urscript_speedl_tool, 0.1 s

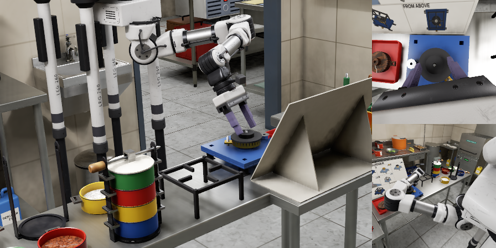R 145 655 1772, 42 85 -33, -61 -1 -79, 64. Camera 760, -2 34 94, 100 5 0

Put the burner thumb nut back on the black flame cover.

speedl(in_tool([0.025, -0.019, -0.035, 0.17, -0.19, -0.28]), a=5)
rq_move(113)
